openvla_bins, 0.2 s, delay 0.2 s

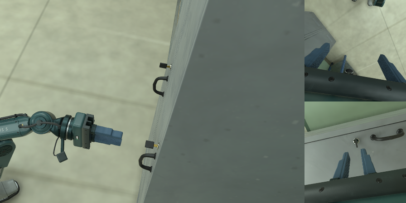R -96 102 984, 98 21 2, -14 59 80, 26. L -408 -403 1087, -13 58 80, -59 -70 41, 110. Camera 1877, 13 -58 -80

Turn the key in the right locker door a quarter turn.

149 132 130 130 128 128 44 128 128 128 128 128 128 255
